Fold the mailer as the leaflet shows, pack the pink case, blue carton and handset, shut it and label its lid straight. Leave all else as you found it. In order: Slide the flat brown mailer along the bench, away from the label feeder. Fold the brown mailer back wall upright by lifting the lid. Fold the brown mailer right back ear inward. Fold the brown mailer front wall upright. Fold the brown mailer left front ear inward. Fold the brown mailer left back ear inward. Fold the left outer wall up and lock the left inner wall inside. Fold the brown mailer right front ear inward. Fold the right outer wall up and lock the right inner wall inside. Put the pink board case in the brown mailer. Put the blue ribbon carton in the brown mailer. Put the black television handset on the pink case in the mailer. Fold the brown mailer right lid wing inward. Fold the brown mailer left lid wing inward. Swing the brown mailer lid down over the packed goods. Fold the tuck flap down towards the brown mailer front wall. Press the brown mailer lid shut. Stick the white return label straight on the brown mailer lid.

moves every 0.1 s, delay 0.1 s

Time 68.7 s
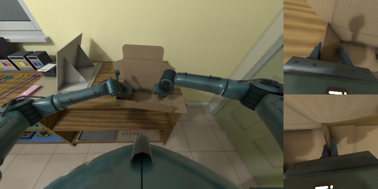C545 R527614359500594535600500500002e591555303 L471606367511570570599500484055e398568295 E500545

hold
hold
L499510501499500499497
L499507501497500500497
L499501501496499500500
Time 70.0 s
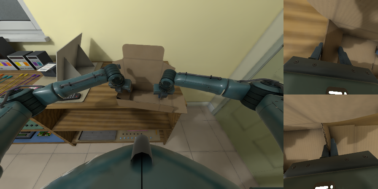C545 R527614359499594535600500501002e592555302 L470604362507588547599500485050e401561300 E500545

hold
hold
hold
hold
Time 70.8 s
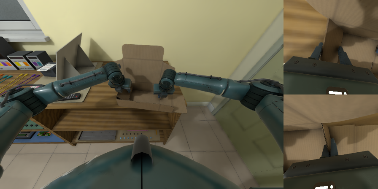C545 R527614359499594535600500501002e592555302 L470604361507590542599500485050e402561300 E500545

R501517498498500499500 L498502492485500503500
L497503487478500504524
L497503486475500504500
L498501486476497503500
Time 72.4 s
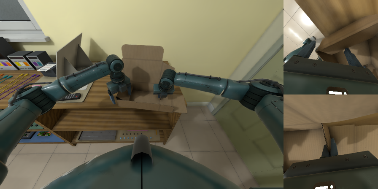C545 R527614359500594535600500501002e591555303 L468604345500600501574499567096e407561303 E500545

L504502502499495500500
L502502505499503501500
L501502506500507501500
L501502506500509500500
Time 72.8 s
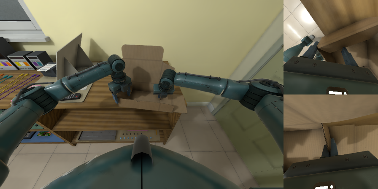C545 R527614359500594535600500501002e591555303 L469604345500600500571500570076e409562303 E500545

L501502506500508499500
R502517497498499500500 L501502506500506500500
L501502505
hold
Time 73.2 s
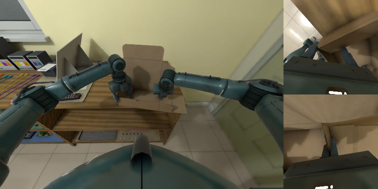C545 R527614359500594535600500499002e591555303 L469604347499600500577500563076e410561304 E500545

hold
L501502503500502499497
L500502503500502499489
L499503503500502500500
L500504503500502500490
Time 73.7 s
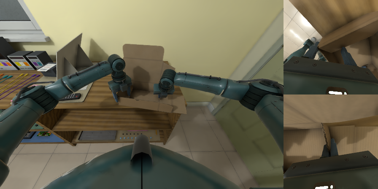C545 R527614359500594535600500500002e592555303 L469604347500600500578500562067e409561304 E500545

L499506502
L498507501500501500488
L497509500
L498509500
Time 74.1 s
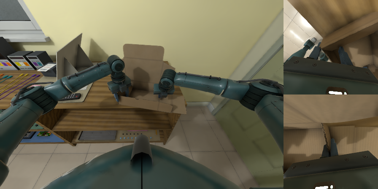C545 R527614359500594535600500499002e592555303 L468605347500600500579500561051e408562303 E500545

L498508500499500500500
L496507499499500500490
L495506498
L496506499500499500488
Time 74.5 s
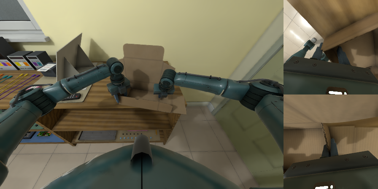C545 R527614359500594535600500500002e592555303 L466608345500600500579500561038e406563302 E500545

L496506499
L497506500
L496506499
L495506499
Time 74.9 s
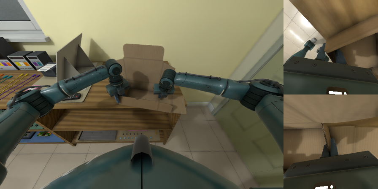C545 R527614359500594535600500500002e591555303 L465608345500600501579499562029e405564301 E500545

L495505500499499501500
L496504500
hold
hold
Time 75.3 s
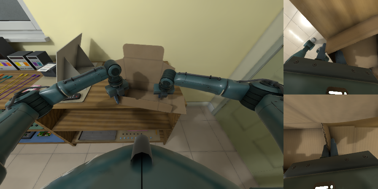C545 R527614359500594535600500500002e591555303 L465609344501600501578499562029e404564301 E500545

L496503500499502501514
L495503499499504501511
L495502499499506501500
L496500500499509501500e497493501
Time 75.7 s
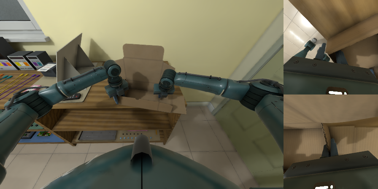C545 R527614359500594535600500500002e592555303 L464609343501600500581499559040e404564300 E500545

L497500503499517501500
L497501505500526501493
L498501508500530500500
L497501509501529500500
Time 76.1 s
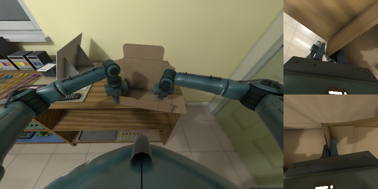C545 R527614359500594535600500500002e592555302 L463609344500600500595500531034e403561301 E500545

L500501513503527501500
L503501516505524501500
L505500518507520500500
L505500518508516499500
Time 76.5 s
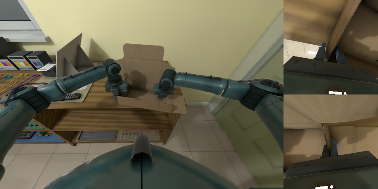C545 R527614359500594535600500500002e592555302 L464609350501600506600500492033e404560302 E500545

L505501519509509499500
L504502520511502498500
L504502520511500498500
L503502520511500498500
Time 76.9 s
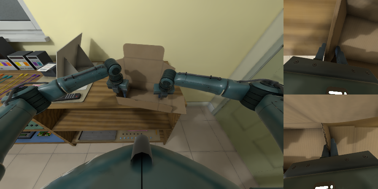C545 R527614359500594535600500500002e592555302 L466608357504598519598500481034e404560302 E500545

L504502521512500498500
L504502521512500498500
L503502521511500498500
L503502520511499498500e499501499
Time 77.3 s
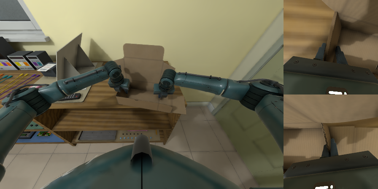C545 R527614359500594535600500500002e592555303 L467608365507593535598500481033e404562301 E500545

L503502517510499498500
L502502514507500499500
L501502509504500499500
hold
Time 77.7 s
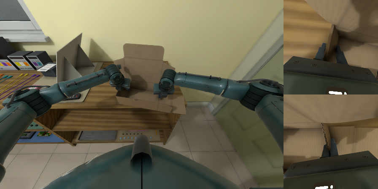C545 R527614359500594535600500500002e592555303 L469609372509587548598500481034e404563301 E500545

hold
hold
L499502502500500500467
L498503502
L497504502
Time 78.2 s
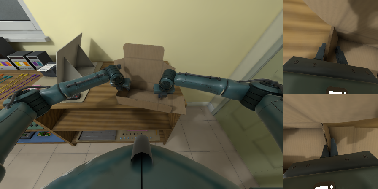C545 R527614359500594535600500500002e592555303 L469609373510586550598499481034e404563300 E500545

L497504503499500501500
L495504503
L496504503500500501500
L498505503500500501500
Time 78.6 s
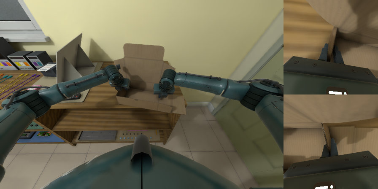C545 R527614359500594535600500500002e592555303 L467609373510587549598499481015e403563300 E500545

L500504503500500501500
L500504503
hold
hold
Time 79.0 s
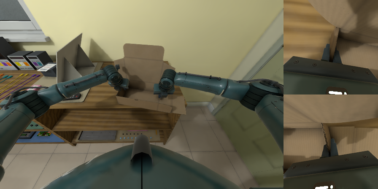C545 R527614359500594535600500500002e592555303 L467609373511587549598499479009e403563300 E500545

hold
hold
hold
hold
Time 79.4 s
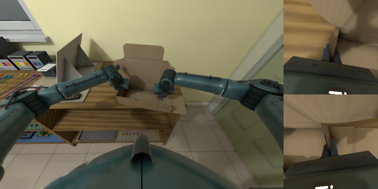C545 R527614359500594535600500500002e592555303 L467609373511587549598500479009e403563300 E500545

hold
R499514497498499500507 L501506502500499500507
R499511497 L501509502
R499509498497499501500 L501513502
